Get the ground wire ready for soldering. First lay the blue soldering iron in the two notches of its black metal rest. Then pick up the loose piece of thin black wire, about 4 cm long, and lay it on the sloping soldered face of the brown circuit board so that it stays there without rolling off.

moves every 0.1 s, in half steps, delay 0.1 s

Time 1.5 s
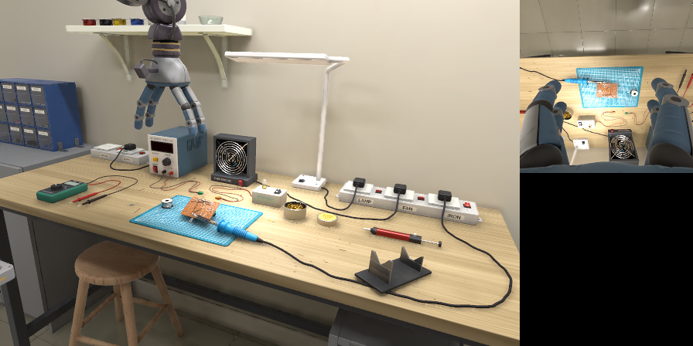C518 R449536456500600500409500542126t518426647i518574647m482574647r482426647e371443410

hold
B500497500
B500488500
B500476500
B500464500
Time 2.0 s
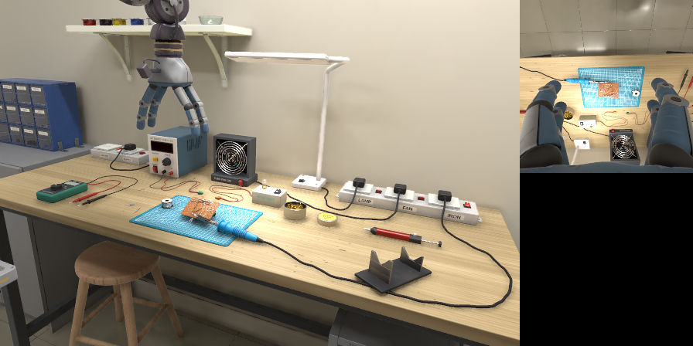C518 R452536454500600500409500542126t518426647i518574647m482574647r482426647e373443410

B500455500
B500447500
B500440500
B500436500
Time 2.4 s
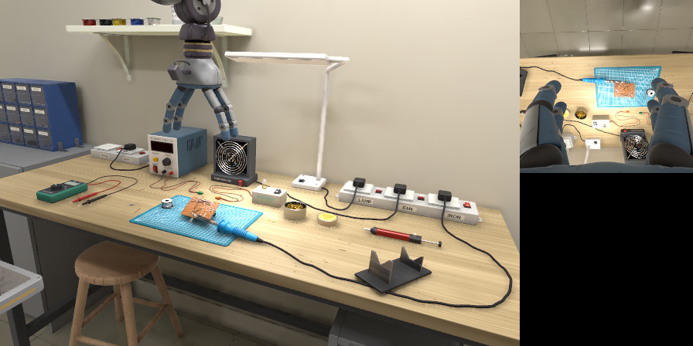C518 R470536446500600500409500542126t518426647i518574647m482574647r482426647e390443402

B500434500
B500435500
B500438500
B500443500
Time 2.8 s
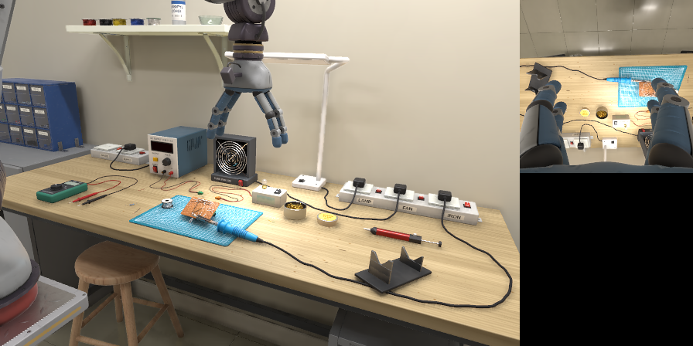C518 R496536434500600500409500542126t518426647i518574647m482574647r482426647e416443390

B500450500
B500458500
B500468500
B500480500
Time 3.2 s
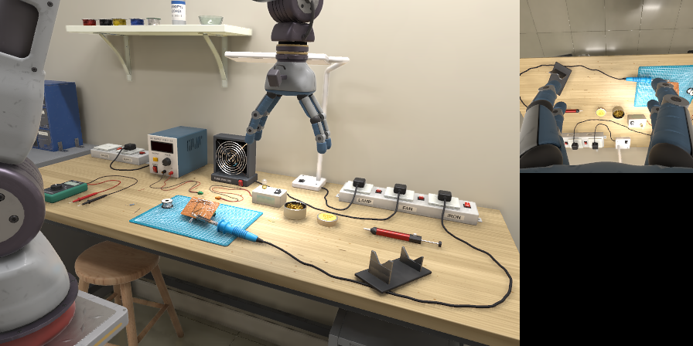C518 R515536425500600500409500542126t518426647i518574647m482574647r482426647e436443381

B500492500
hold
hold
R496504504500506500500t500503500i500497500m500497500r500503500 B500499500
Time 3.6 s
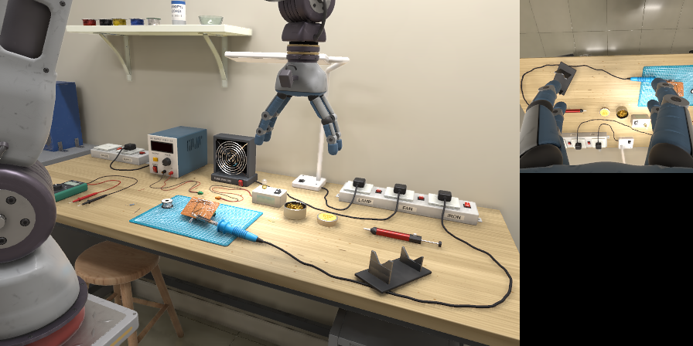C518 R518536424500600500409500542126t518426647i518574647m482574647r482426647e441443379

R492510509500512500500t500506500i500494500m500494500r500506500
R487518516501520501500t500509500i500491500m500491500r500509500
R480524523500528503500t500510500i500490500m500490500r500510500
R475530526500534503500t500509500i500490500m500490500r500510500
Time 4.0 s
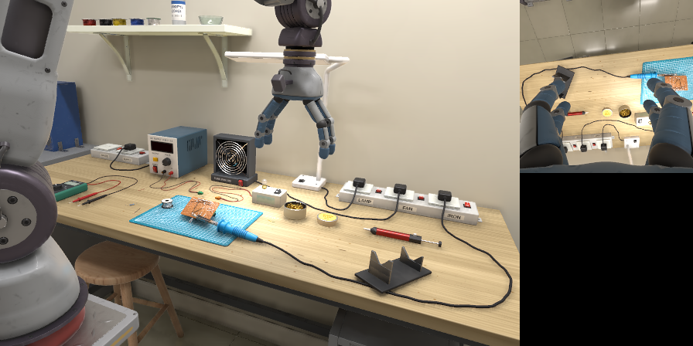C518 R516538426499600500415499552116t518434647i518566647m482566647r482434647e441443379

R473532527501538501500t500507500i500489500m500489500r500511500
R475532528503538503500t500505500i500489500m500489500r500511500
R475530528501538504500t500505500i500489500m500489500r500511500
R473532527500538503500t500506500i500489500m500489500r500511500
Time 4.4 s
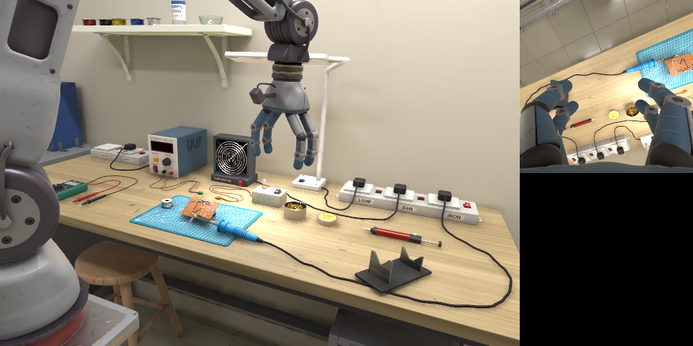C518 R511545432497600501432497573093t518443647i518552647m482552647r482448647e441443382

R473532530500538503500t500507500i500489500m500489500r500511500
R473532530500538503500t500508500i500489500m500489500r500511500
R475532528500538503500t500509500i500489500m500489500r500511500
R473532527501538504500t500509500i500490500m500490500r500510500
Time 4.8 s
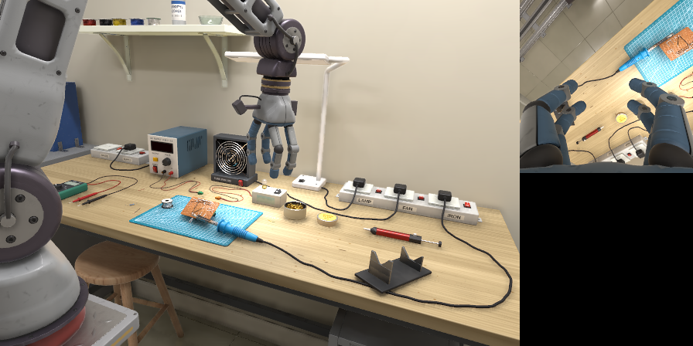C518 R505552439496600502456497590071t518452647i518539647m482539647r482461647e442444385

R475532528500540506500t500509500i500495500m500495500r500505500
R475532528499540504500t500509500i500496500m500496500r500504500
R475534528499538504500t500505500
R473534527500538503500t500505500
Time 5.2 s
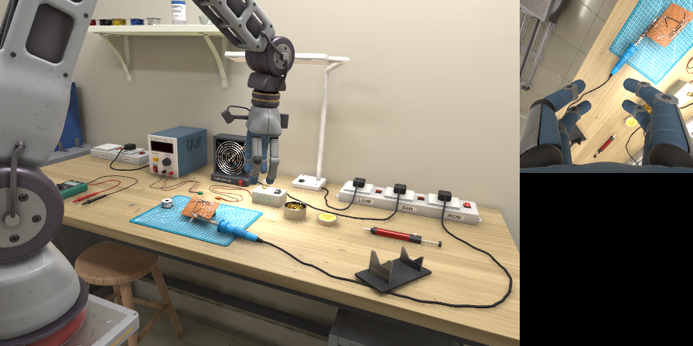C518 R499559445494600503485496599052t518464647i518532647m482532647r482468647e444446389

R473538530500538503500t500502499i500497499m500497499r500503499
R472538528499538504500t500507499i500491498m500491498r500509498
R475542528499538504500t500503500i500501500m500501500r500500499
R475546528499538504500t500501500i500503500m500503500r500497500
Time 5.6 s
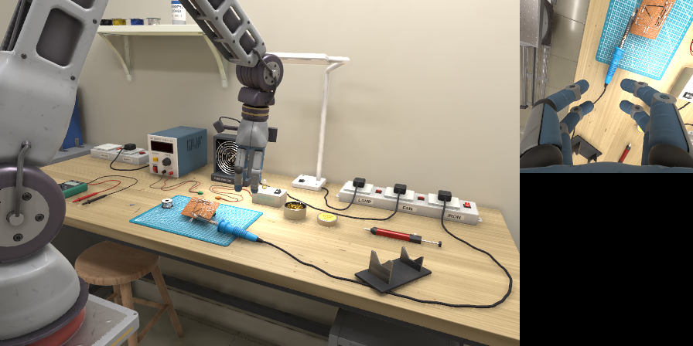C518 R493567451492600504513497599042t518469646i518527646m482527646r482473646e445448394

R475550528499536504500
R475558526499534504500i500502500m500502500
R479562521499530504500
R489556514500520503500
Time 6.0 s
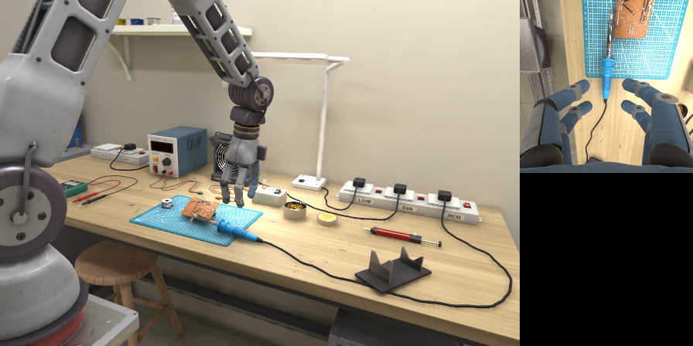C518 R488579457490599505539500592046t518469646i518531646m482531646r482469646e448451401

R494542506
R499522501500502500500
R499506501
hold
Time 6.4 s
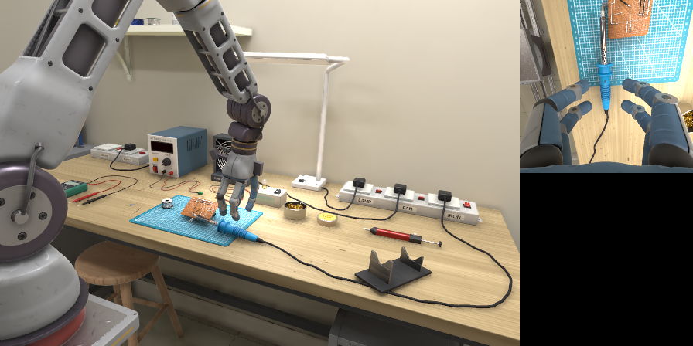C518 R487587458490599505545500589046t518469646i518531646m482531646r482469646e451455406

hold
R500510497t500501500i500499500m500499500r500501500
R500524497t500505500i500495500m500495500r500504500
R500538497
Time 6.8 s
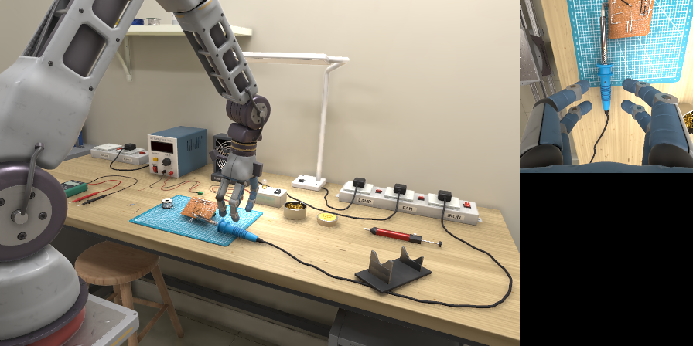C518 R487588458490599505545500589045t518469646i518531646m482531646r482469646e451455407

R500548497t500501500i500499500m500499500r500501500
R500546497t500505499i500493499m500493499r500508499
R499540499t500501500i500499500m500499500r500501500
R500530500t500502500i500496500m500496500r500503500
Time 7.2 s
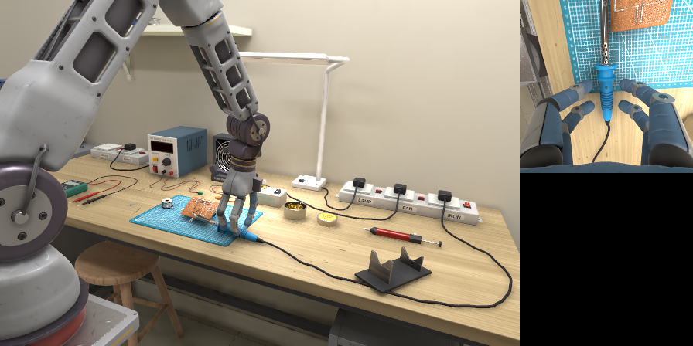C518 R487598458490599505545500589034t518475646i518525646m482525646r482475646e455459411

R500522500t500499501i500502501m500502501r500498501
R500510500
hold
Ri500501500m500501500
